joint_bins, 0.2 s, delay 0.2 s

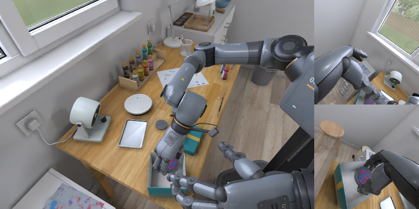R joints 55 56 -47 101 -119 66 -152, 576 -72 141, 0 -1 -100, 91 42 -1, 54, tips 17 11 124, 27 82 125, 6 82 124, -14 42 56. L joints 43 54 -7 113 -115 67 -95, 575 74 410, 25 -84 -47, -95 -30 3, 96, tips 17 13 122, 29 -106 124, 6 -107 125, -18 -107 121. Torso joints 573. Camera 686 202 727, -18 -68 -71, -95 30 -4

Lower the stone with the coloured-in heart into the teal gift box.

125 128 127 129 126 125 129 105 128 128 128 128 128 128 128 128 128 128 128 128 128 128 128 128 128 128 128 255 128 128 128 128 128 128 128 128 128 128 128 128 128
